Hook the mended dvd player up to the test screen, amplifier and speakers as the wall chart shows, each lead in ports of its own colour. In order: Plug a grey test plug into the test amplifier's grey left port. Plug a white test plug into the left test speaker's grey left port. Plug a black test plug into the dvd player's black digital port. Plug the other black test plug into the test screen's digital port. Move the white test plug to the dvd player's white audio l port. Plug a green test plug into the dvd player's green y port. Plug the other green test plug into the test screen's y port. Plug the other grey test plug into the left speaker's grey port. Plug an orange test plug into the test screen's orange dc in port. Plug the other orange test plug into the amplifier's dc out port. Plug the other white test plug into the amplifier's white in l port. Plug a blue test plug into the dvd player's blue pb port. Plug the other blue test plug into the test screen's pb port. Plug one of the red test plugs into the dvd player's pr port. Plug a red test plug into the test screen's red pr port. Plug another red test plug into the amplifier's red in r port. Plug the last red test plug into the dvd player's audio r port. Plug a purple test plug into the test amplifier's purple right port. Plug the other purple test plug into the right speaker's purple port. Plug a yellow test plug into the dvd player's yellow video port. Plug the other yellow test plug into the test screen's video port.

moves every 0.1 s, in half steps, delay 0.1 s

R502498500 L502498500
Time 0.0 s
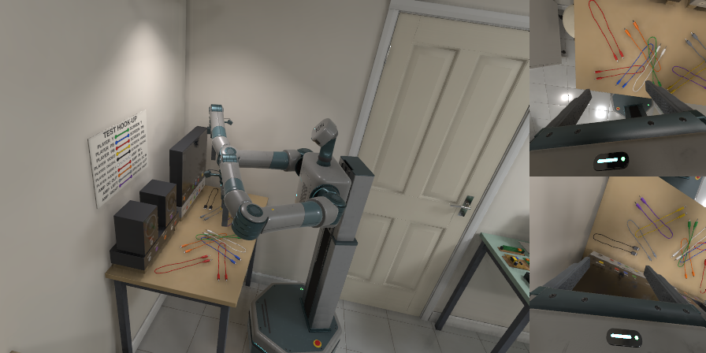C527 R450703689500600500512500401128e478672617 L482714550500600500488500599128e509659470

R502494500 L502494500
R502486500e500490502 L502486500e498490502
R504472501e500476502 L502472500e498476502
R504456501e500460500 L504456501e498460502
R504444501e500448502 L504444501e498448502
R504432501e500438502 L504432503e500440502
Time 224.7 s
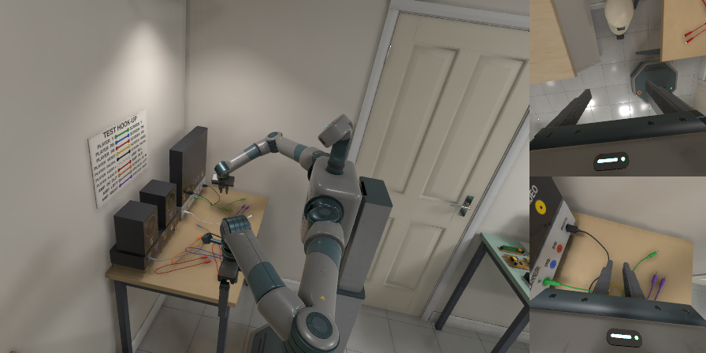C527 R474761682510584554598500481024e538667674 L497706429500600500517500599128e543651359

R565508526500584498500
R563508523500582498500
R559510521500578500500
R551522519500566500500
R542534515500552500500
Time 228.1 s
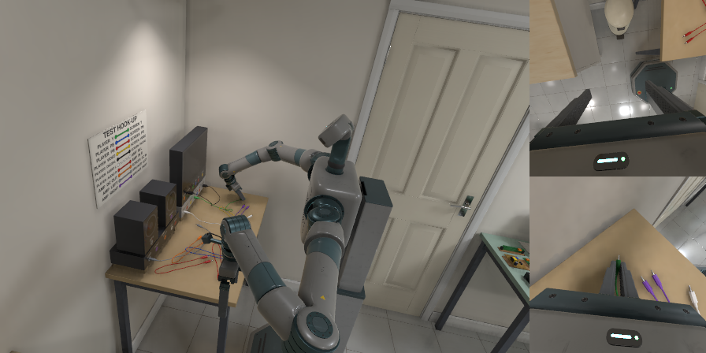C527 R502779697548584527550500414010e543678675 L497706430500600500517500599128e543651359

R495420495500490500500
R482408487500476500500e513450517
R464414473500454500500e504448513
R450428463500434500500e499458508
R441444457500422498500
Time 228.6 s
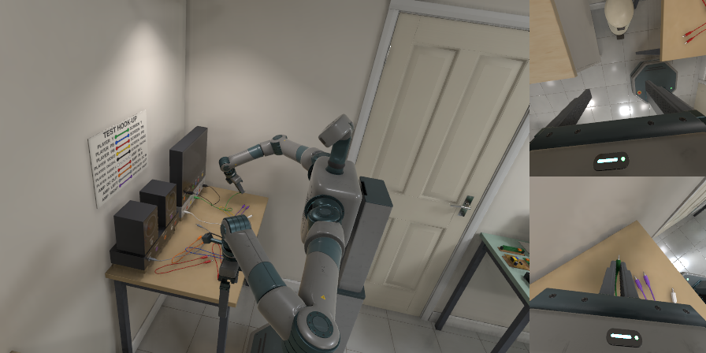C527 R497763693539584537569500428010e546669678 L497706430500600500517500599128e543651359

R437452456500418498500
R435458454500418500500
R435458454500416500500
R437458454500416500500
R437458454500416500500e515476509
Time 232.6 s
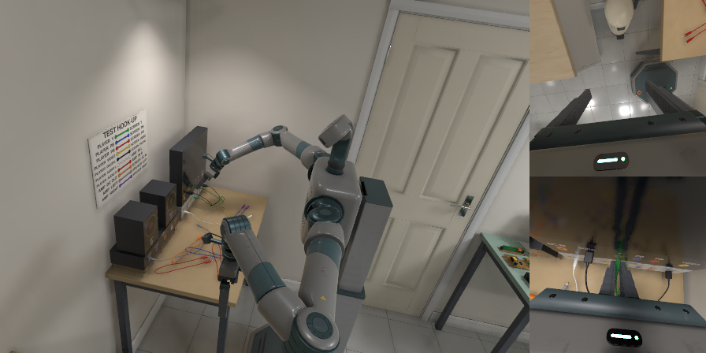C527 R432746661446584509517500598010e543657678 L497706429500600500517500599128e543651359

R483498503
R481498505
R479498504
R479498504
R500500500500500500500
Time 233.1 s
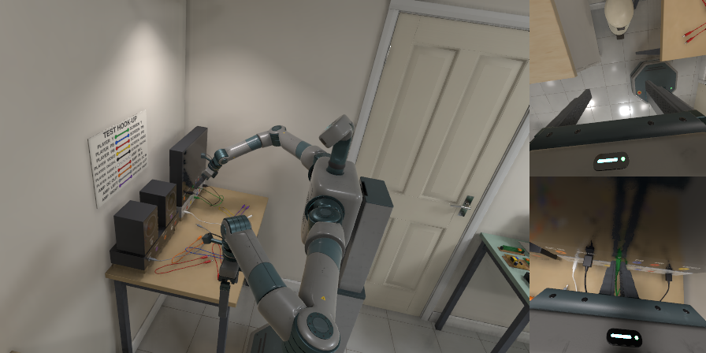C527 R430746661447585509518500598010e541657677 L497706429500600500517500599128e543651359

R500498500502500502500
hold
R500498500
hold
hold
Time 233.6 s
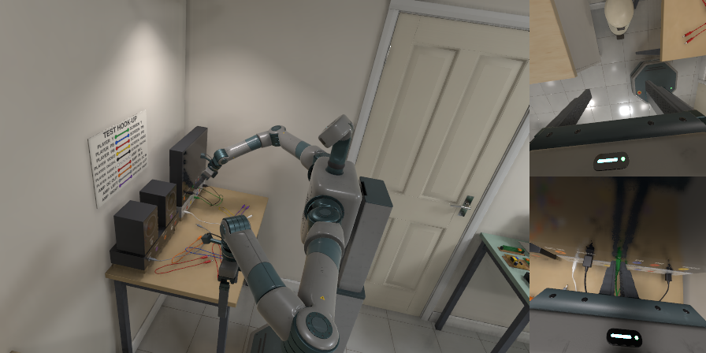C527 R430746661447584510518499598010e541657677 L497706429500600500517500599128e543651359

R500496500499500504500
hold
hold
hold
R500496500500500502514
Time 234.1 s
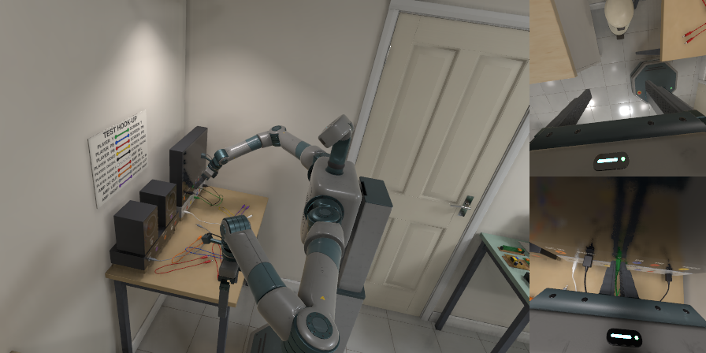C527 R430746661447584510518500598010e542657677 L497706429500600500517500599128e543651359

hold
hold
hold
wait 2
R502496500
R511486498
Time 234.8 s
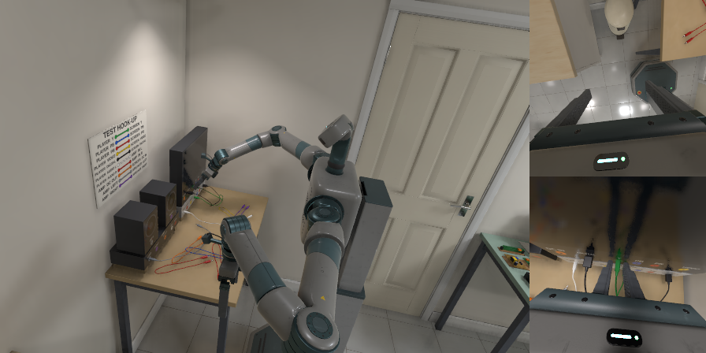C527 R430746662446584509518500598024e542657678 L497706429500600500517500599128e543651359

R523470494
R545452486
R565442475500502500500
R586460452500506500500
R602488428500512498500e542498515
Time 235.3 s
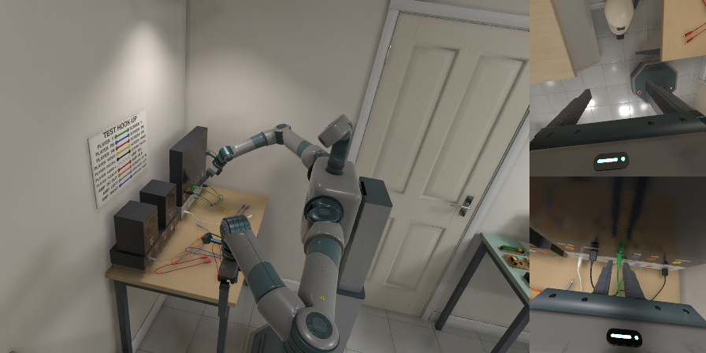C527 R439738658446584510519500598024e551655681 L497706430500600500517500599128e543651359

R604516406500516500500e525510508
R598530391500518500500e500516500
R574534377500522500500
R550534367500526500500
R520546363500528500500
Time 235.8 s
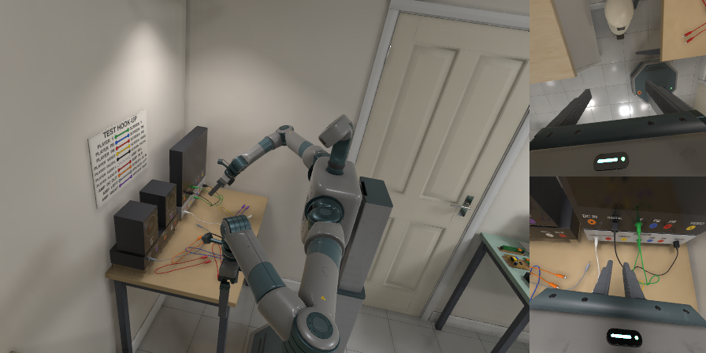C527 R457743636448583518532500595024e549659680 L497706430500600500517500599128e543651359

R501564366500526500500e364556428
R494584381498524500500
R495596400500520500500
R499596425500516500500
R501588447500510500500e447566444
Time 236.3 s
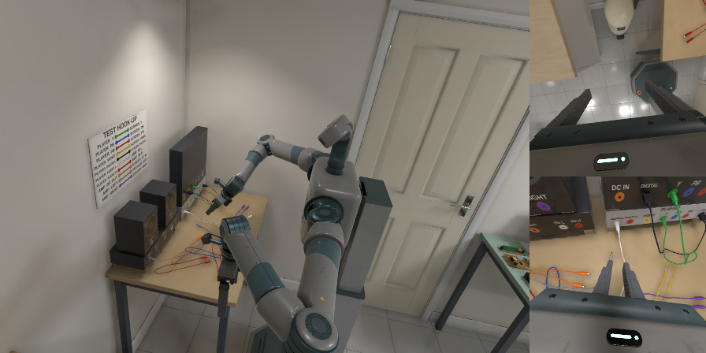C527 R457760612452584527548500588024e525673665 L497706429500600500517500599128e543651359

R501572470e470550462
R502554486e486534477
R501530496500502502500e494520489
R502514500
hold
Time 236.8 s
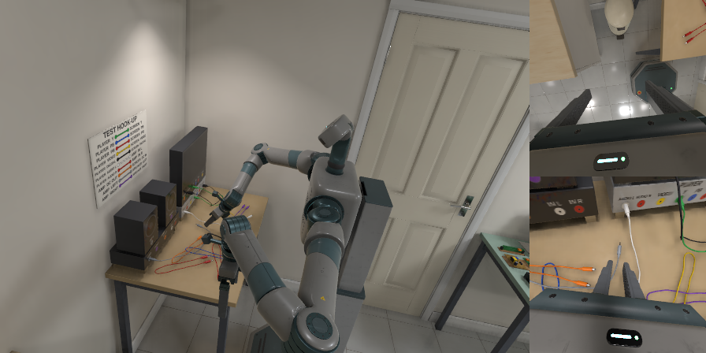C527 R457771608452583528550500586024e521680660 L497706429500600500517500599128e543651359

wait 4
R502498502
hold
hold
R490502510
R477508518500498500500
R461514528
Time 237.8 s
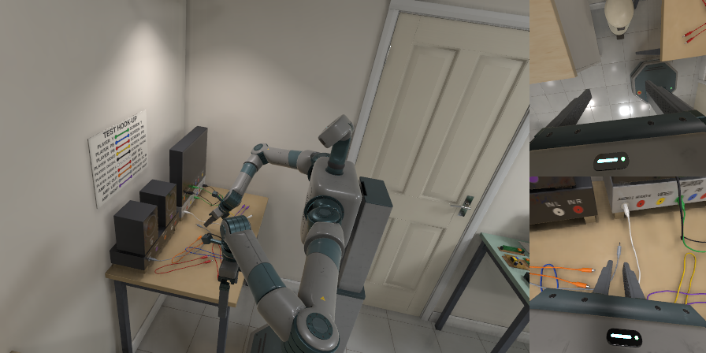C527 R455772609452583528550500587024e522680660 L497706429500600500517500599128e543651359

R452520532
R454528531498498500500
R461534526e493510491
R475534518e493510491
R486530510e492512488
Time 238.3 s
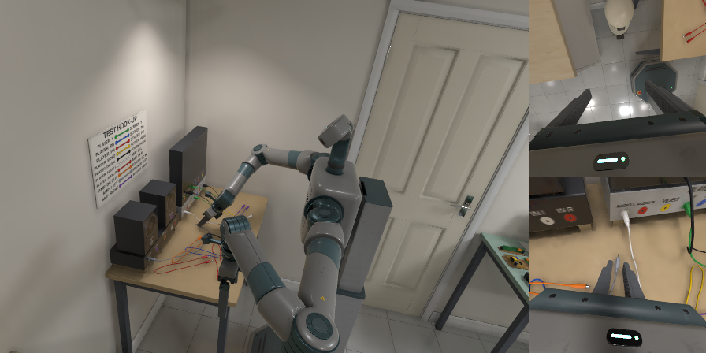C527 R446778615453584527549500587024e521681659 L497706429500600500517500599128e543651359

R495520505
hold
hold
hold
hold
R502498500500500500476
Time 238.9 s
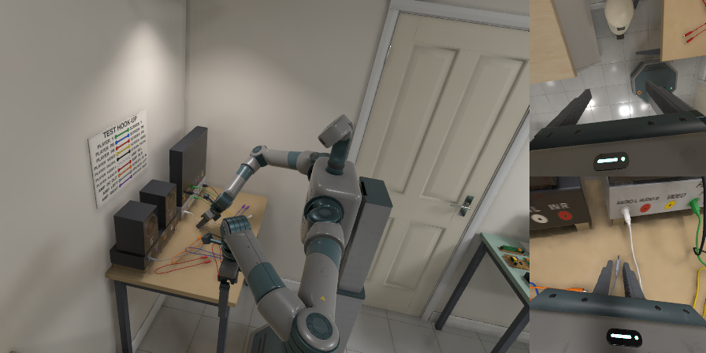C527 R445780615452584527549500587024e520683658 L497706429500600500517500599128e543651359

hold
hold
hold
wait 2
R504488501
R507472497
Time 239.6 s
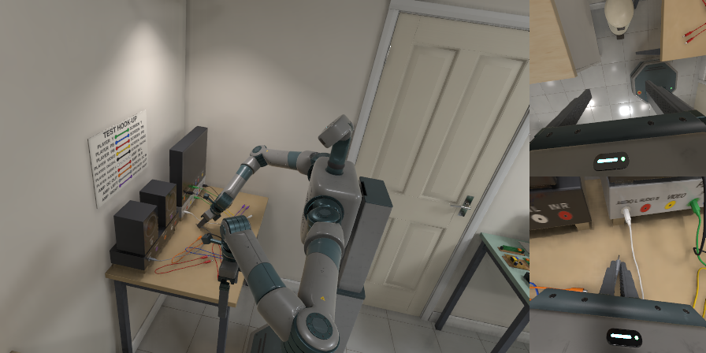C527 R445780615452584527549500587010e520682658 L497706429500600500517500599128e543651359

R509444493
R513414486e500456514
R515386472500498500500e494440513
R514368454502494502500e485432505
R512362431502492502500e471434491
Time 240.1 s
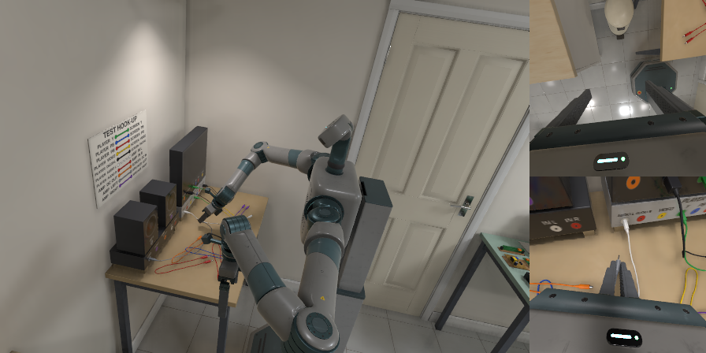C527 R447765612452584526548501588010e520673661 L497706429500600500517500599128e543651359

R505366412502488500500e456436474
R502372397502486500500e444438460
R499378388502484500500e438440449
R498382382502484502500e434440438
R497384380500484502500e435440432
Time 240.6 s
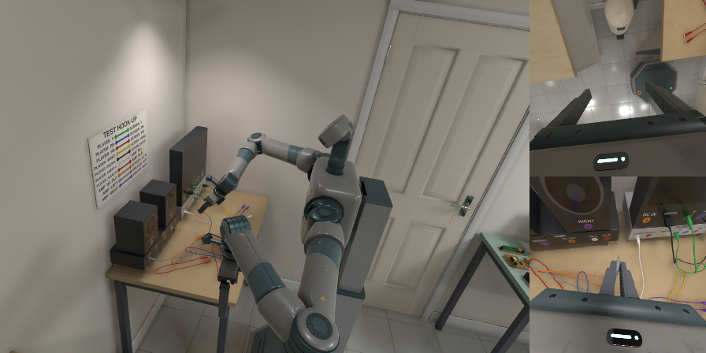C527 R448738592448583523540500592010e510660653 L497706429500600500517500599128e543651359

R499390376500484502500e434440425
R500398370500482502500e434446411
R502418360500482502500e432454401
R506440351500482500500e431466386
R507468345500484500500e431484372
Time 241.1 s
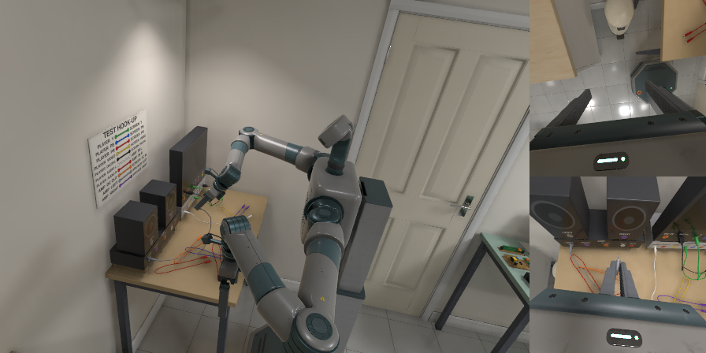C527 R448718565445582516529500596010e496649634 L497706429500600500517500599128e543651359

R511500342500486500500e436506369
R500532350498486500500e445530371
R477556364498488498500e456542379
R442572403498490498500
R405576451498492498500
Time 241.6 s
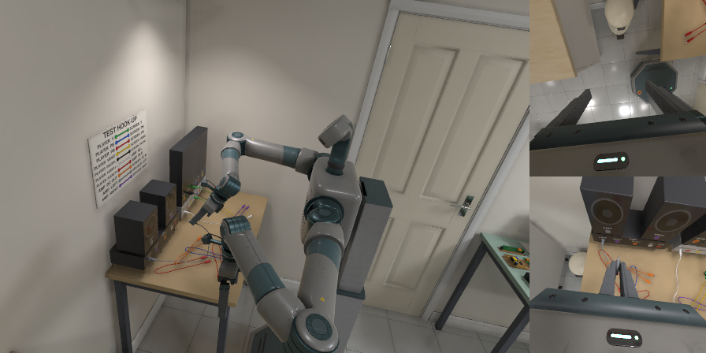C527 R447721534445583511519499598010e485654608 L497706429500600500517500599128e543652359

R381580495
R372584522498498500500e501552492
R385586531e502550490
R404582526
R429572520
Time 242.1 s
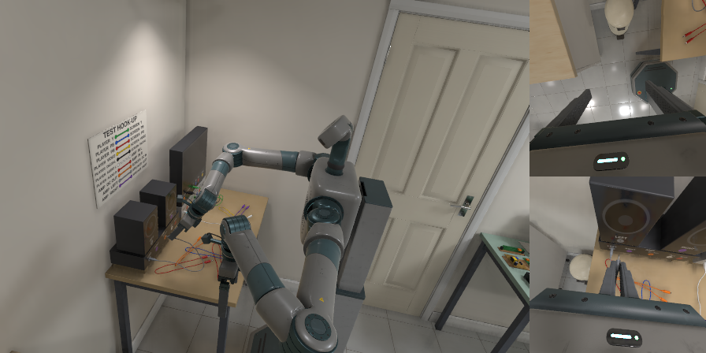C527 R423739532447584510517499598010e485664604 L497706429500600500517500599128e543651359

R449556513
R467538513
hold
hold
R501500504
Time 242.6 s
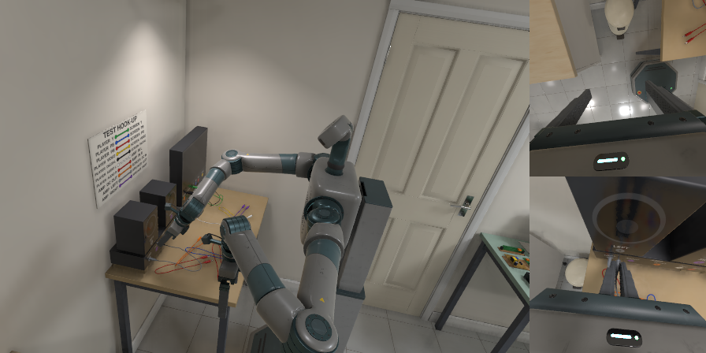C527 R414749533446584510517500599010e485670602 L497706429500600500517500599128e543651359

hold
hold
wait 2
R500498502
R495498503
R491498503
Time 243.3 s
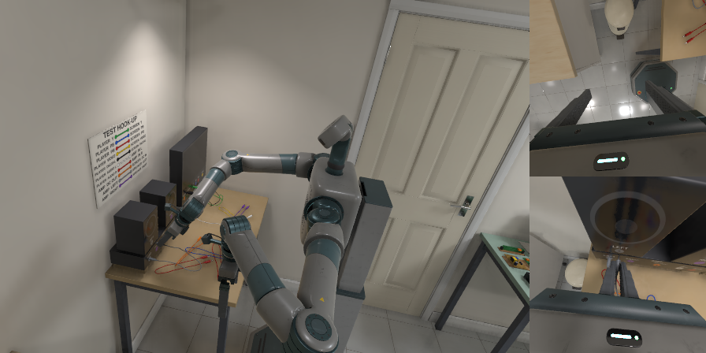C527 R413749534446583510517500599010e485670602 L497706429500600500517500599128e543651359

R489498504
R489498504
R489498504
R489496504
R489496502
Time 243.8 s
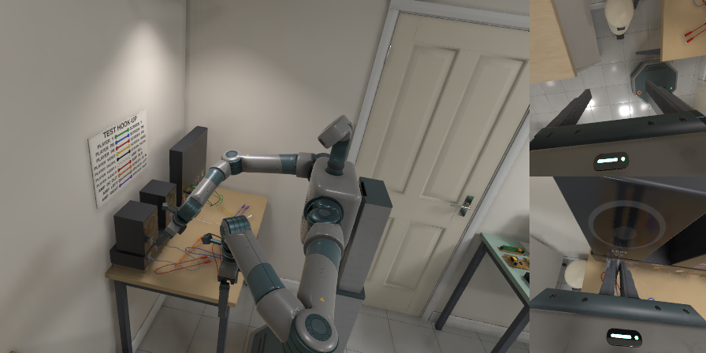C527 R411749534446583510517500599010e485670601 L497706429500600500517500599128e543651359

R489498504
R487498504
R487498506
R487498506
R483498505
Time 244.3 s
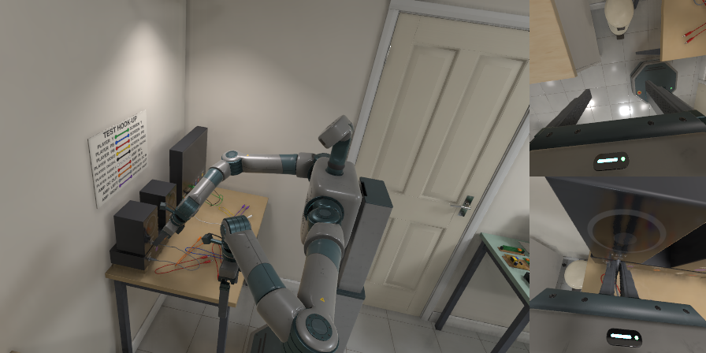C527 R409749534446584510517500599010e485670600 L497706429500600500517500599128e543651359

R481498507
R479498506
R481498507
R502498502500500502500
hold
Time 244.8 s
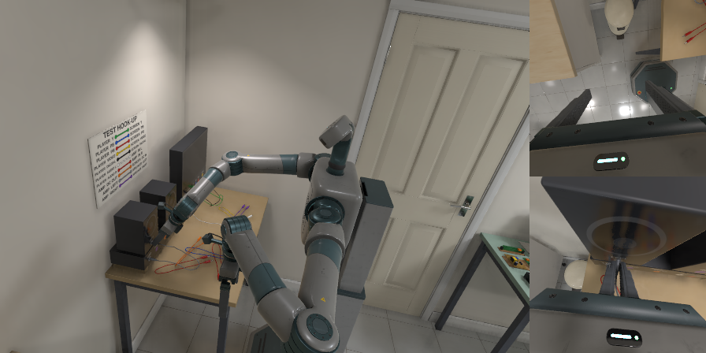C527 R408749535447584510517499599010e485670599 L498706429500600500517500599128e543652359

hold
hold
hold
hold
hold
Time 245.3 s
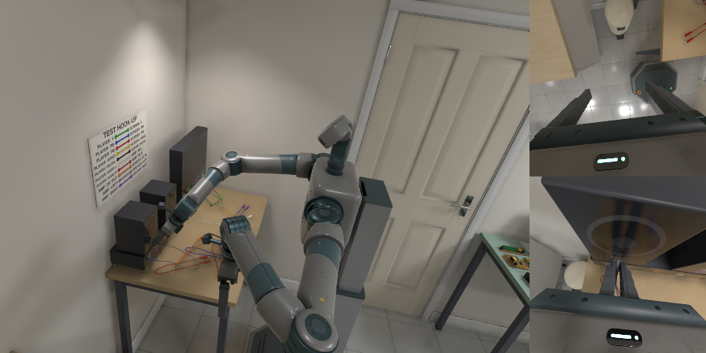C527 R408749535447584510517499599010e485670600 L497706429500600500517500599128e543651359

R502498502500500502500
hold
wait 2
R502498502500500502514
hold
R502498502
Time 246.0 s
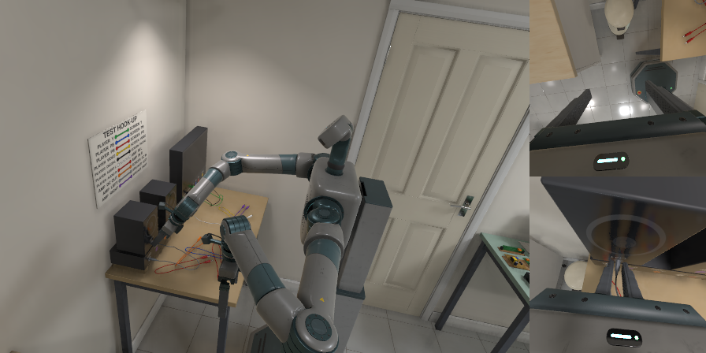C527 R408749535446583510517500599024e485670600 L497706429500600500517500599128e543651359

hold
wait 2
R508490501
R516478499
R533460498
R555442497500504500500
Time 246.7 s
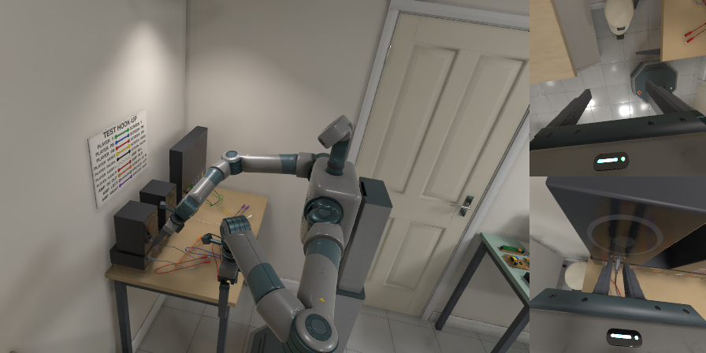C527 R410746535446583509517500599024e485669602 L497706429500600500517500599128e543651359

R580446506500516500500
R606468521500532500500e502486514
R620496535500548498500e503508507
R626518548500558498500e503526496
R618530559500566498500e505542495
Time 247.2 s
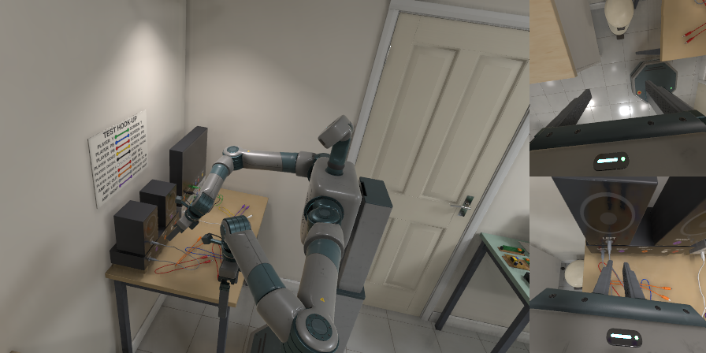C527 R430741539449584521539501592024e486667605 L497706429500600500517500599128e543651359

R604532567500572500500e505540495
R582528577500578498500e501516494
R558524585502582498500e497492493
R541530590502582498500e497492493
R531544591502582498500e502516498
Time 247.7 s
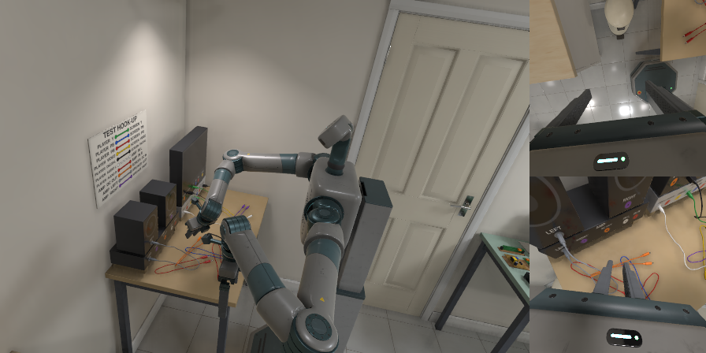C527 R446747554467584544581501559024e486670605 L497706429500600500517500599128e543651359

R528562586500578500500e509542506
R526576582500572500500
R524584569500562500500
R519582554500548500500
R514574535502530500500
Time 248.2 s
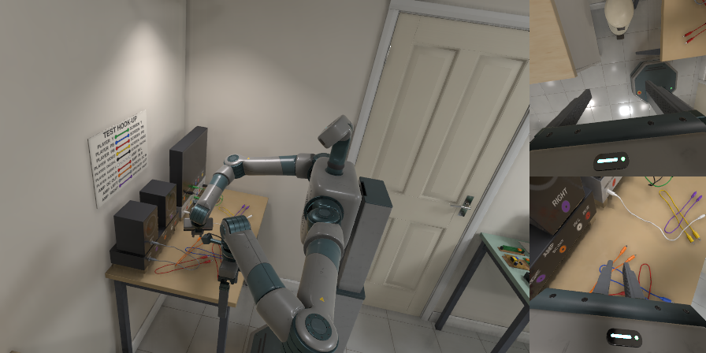C527 R450763570493584554599500513024e489680607 L497706429500600500517500599128e543651359

R509558518502516500500
R505540507
R502520502
hold
hold
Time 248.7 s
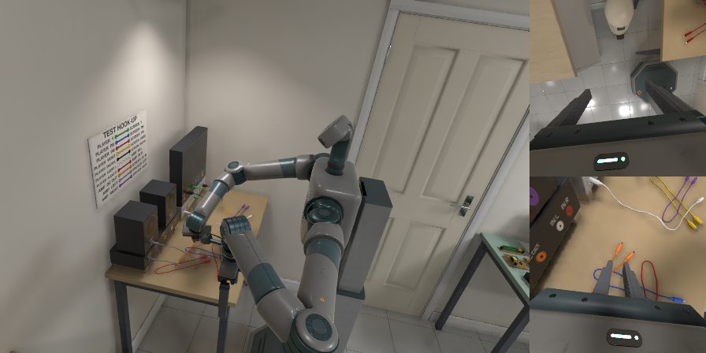C527 R451771572497583555600500506024e490686606 L497706429500600500517500599128e543651359

hold
hold
R502502513498508500500
R500504524498516500500
R499508538500526500500
R498508546500530502500
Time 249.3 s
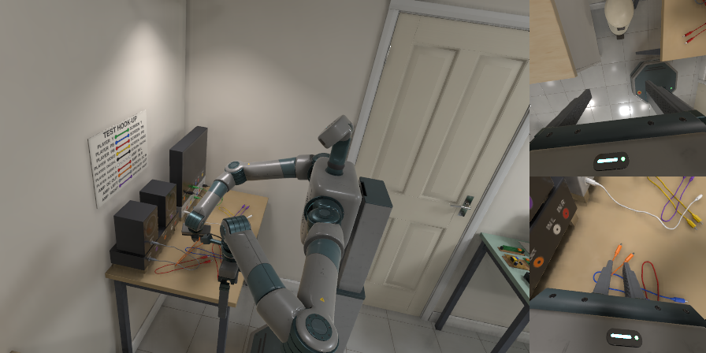C527 R451772575501584555600500498024e491687607 L497706429500600500517500599128e543651359

R497510552500534502500
R497514554500536500500
R500524549500530500500
R501532541500524500500
R503534529
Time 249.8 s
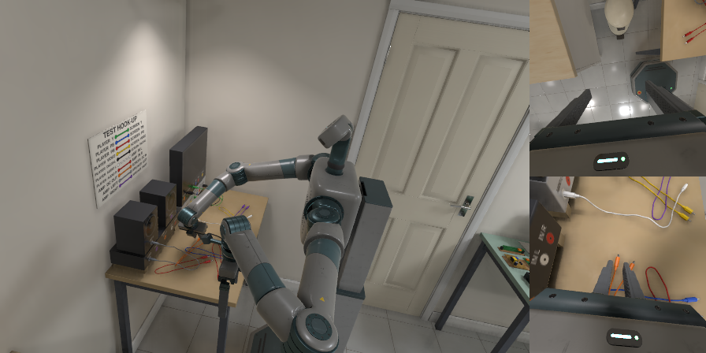C527 R450776585514583553597500476024e492690610 L497706429500600500517500599128e543651359

R503530519
R505520509500502502500
hold
hold
hold
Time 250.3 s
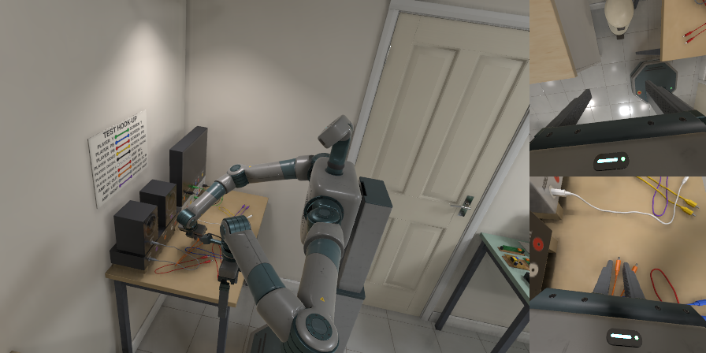C527 R450780588515584553596500473024e493692610 L497706429500600500517500599128e543651359

hold
R502498502500500500476
hold
hold
hold
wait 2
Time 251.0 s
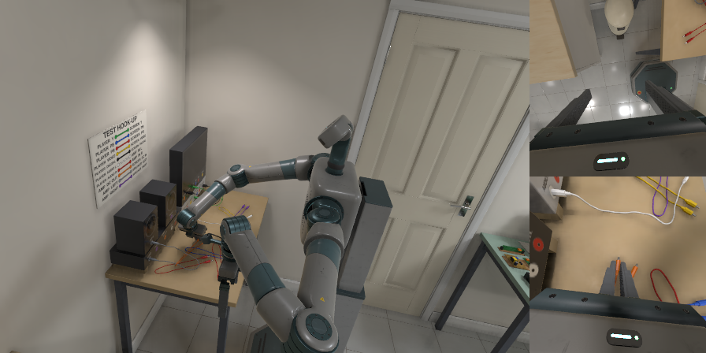C527 R450780588515584553596500473010e493692610 L497706429500600500517500599128e543651359

R502490500
R502474500
R502446500
R500416500500498500500
R499388496500492498500
R496364489502486498500e478412512
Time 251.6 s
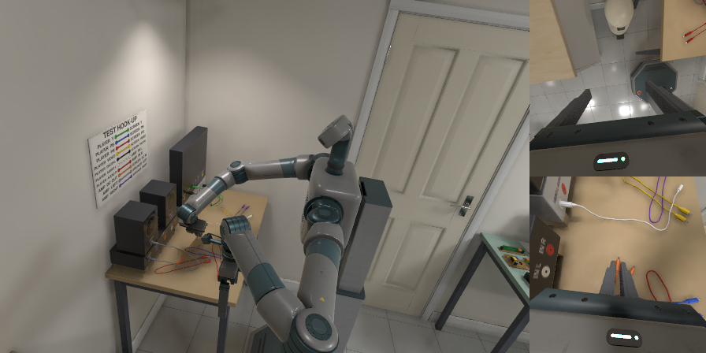C527 R449768587513584553597501474010e492685614 L497706429500600500517500599128e543651359

R491350480504478499500e466368496
R488344476506470499500e463330481
R487342471506466499500e468312472
R489342472505464497500e482320466
R490342474505466497500e495334469
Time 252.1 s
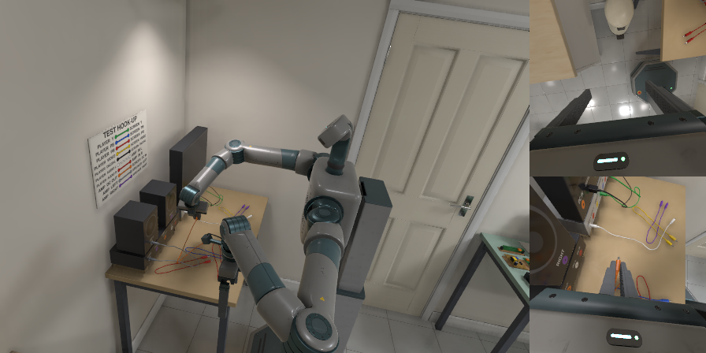C527 R446737582502582558600501496010e486653612 L497706429500600500517500599128e543651359

R490342478504466499500e506352475
R489340480506466499500e517350473
R491340480506466499500e525360476
R493340483506468499500e532366479
R495340483504468501500e542366481
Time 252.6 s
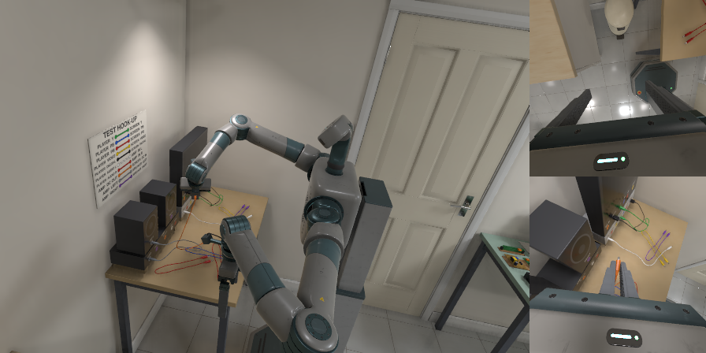C527 R444704577487579559598500520010e490621608 L497706429500600500517500599128e543651359

R495340485504470501500e547376486
R496338489504470501500e550392494
R498342489504470501500e549408500
R497344491504472503500e556404496
R497358493504474503500e559406488
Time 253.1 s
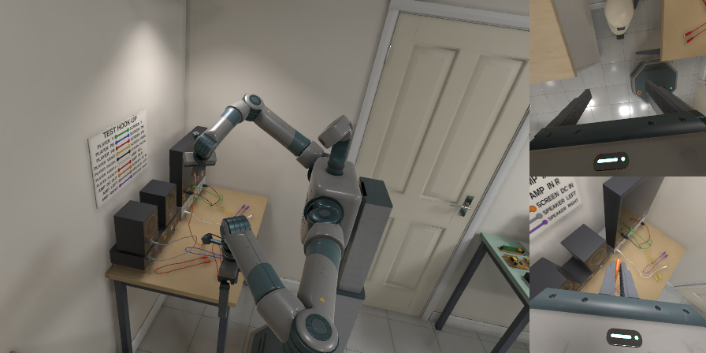C527 R442671574474578557591500541010e501598607 L497706429500600500517500599128e543651359

R497374493504478503500e555422489
R499400496504482503500e540446493
R500424498502486502500
R500450500502492500500
hold
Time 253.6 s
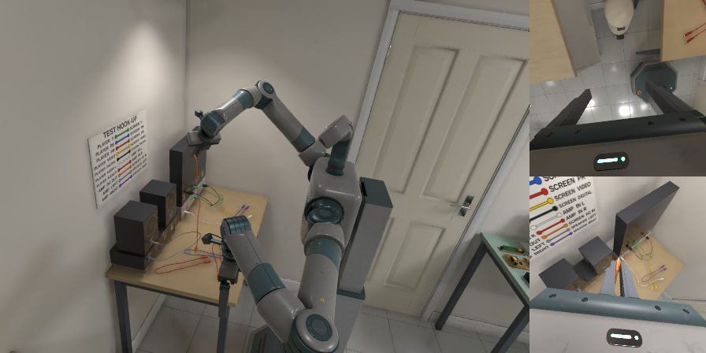C527 R441651573466576555585500553010e510586607 L497706429500600500517500599128e543651359

hold
hold
R504496501
hold
hold
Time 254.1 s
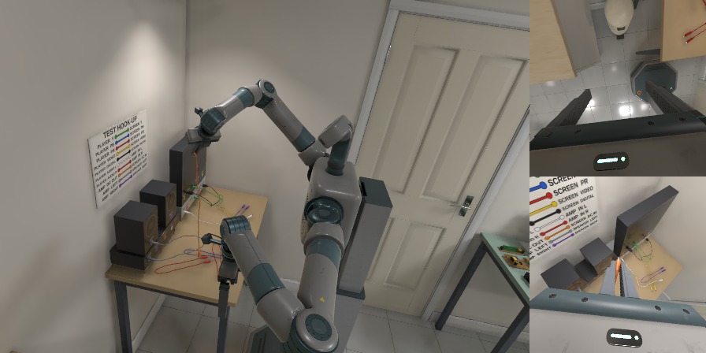C527 R441649572466576555585500553010e510585606 L497706429500600500517500599128e543651359

hold
hold
hold
hold
hold
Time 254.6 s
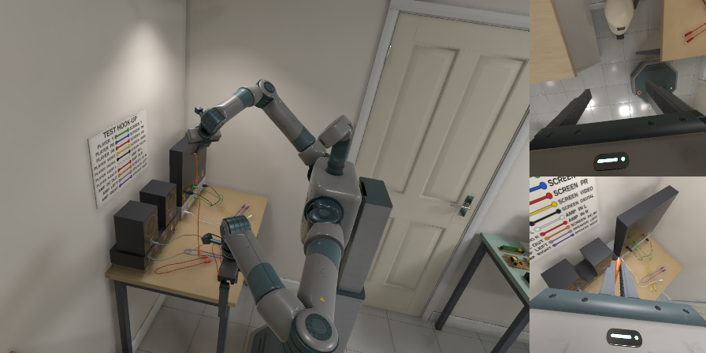C527 R441649572466576555585500553010e510585606 L497706429500600500517500599128e543651359

hold
hold
hold
hold
hold
